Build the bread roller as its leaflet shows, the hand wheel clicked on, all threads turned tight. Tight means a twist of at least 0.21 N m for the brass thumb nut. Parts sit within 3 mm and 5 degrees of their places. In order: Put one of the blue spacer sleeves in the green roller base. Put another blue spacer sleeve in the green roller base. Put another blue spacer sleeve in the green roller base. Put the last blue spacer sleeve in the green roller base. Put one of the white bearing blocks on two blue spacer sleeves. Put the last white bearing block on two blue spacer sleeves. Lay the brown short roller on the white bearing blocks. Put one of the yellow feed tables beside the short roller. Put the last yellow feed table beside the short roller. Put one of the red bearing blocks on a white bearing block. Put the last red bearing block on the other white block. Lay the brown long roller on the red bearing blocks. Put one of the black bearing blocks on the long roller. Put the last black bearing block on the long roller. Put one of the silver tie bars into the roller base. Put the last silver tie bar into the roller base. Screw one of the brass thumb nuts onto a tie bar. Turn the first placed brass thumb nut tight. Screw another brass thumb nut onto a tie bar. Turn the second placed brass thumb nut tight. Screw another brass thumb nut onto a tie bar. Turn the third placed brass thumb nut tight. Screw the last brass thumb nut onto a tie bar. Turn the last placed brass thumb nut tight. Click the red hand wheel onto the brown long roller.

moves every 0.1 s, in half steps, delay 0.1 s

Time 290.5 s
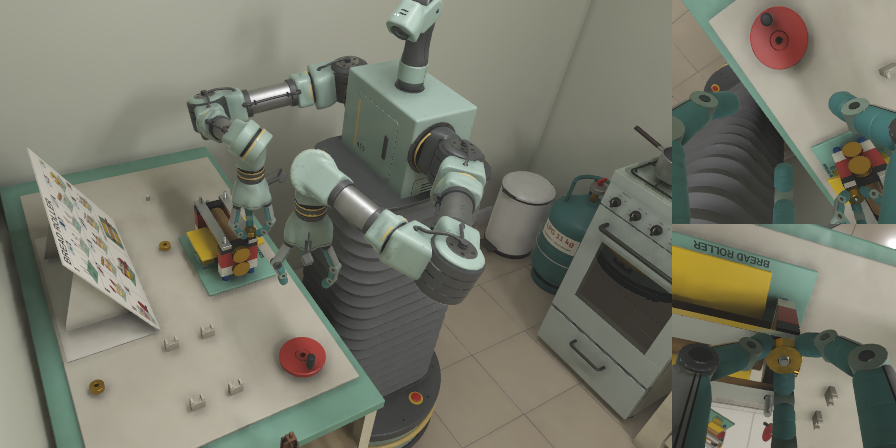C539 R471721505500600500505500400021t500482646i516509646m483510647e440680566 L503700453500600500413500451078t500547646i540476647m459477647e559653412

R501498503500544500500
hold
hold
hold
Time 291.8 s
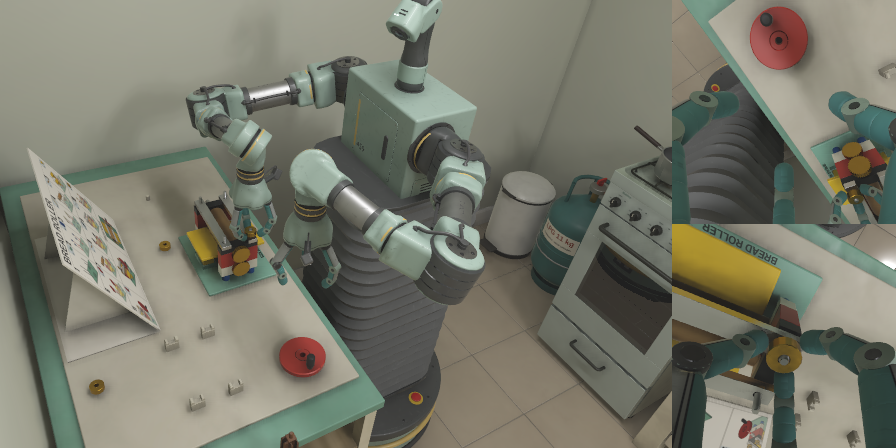C539 R471721505501600500566500425033t500475646i521512646m478513647e439674567 L503700453500600500413500451078t500547646i540476647m459477647e559653412

R501496503500372500500
R501498503500372500500
R501496503498374499500
R501498503498374499500
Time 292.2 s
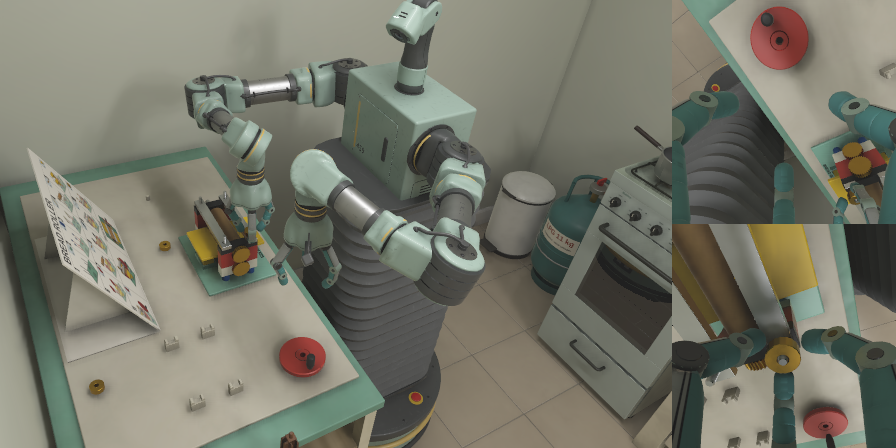C539 R471721505500600500600500494034t500475647i521512646m478513647e438667567 L503700453500600500413500451078t500547646i540476647m459477647e559653412

R500498504500372500500
R500498504500372500500
R501498503500372500500
R503498504500372500500
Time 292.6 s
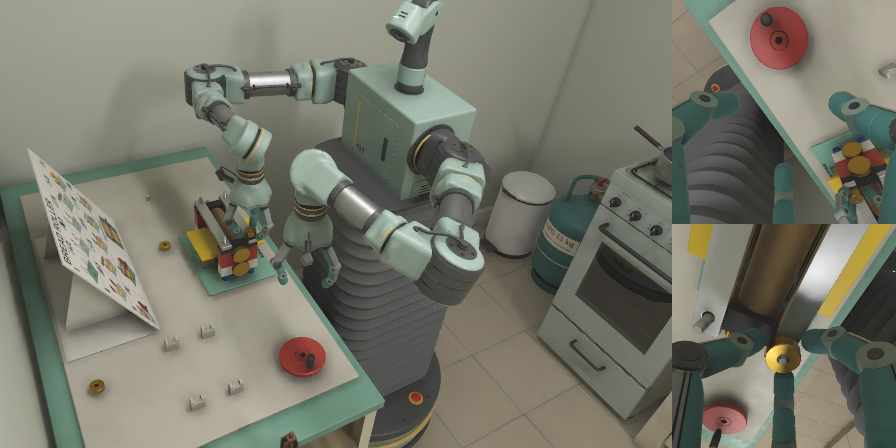C539 R471721505500600500581500559034t500475647i521512646m478513647e438660567 L503700453500600500413500451078t500547646i540476647m459477647e559653412

R503496504500372500500
R503496504500372500500
R501496503500374500500
R501498503500372500500
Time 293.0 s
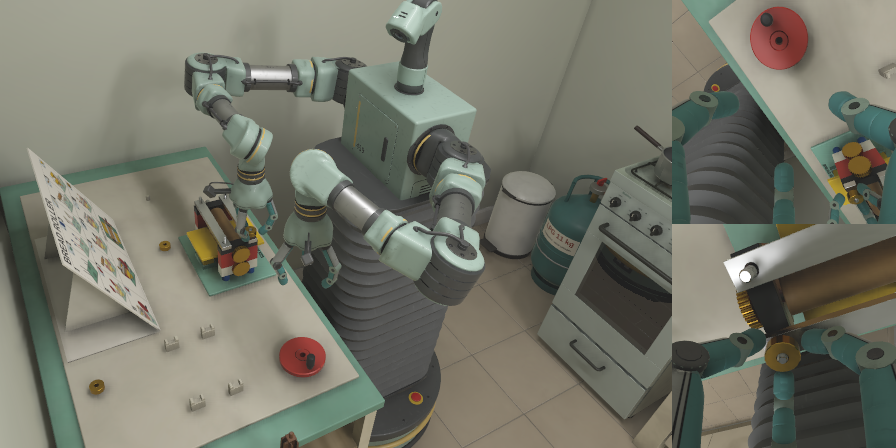C539 R471721505500600501514500599034t500475647i521512646m478513647e439653567 L503700453500600500413500451078t500547646i540476647m459477647e559653412

R501498503501372498500
R501498503501372498500
R501498503498374499500
R501498503498372499500
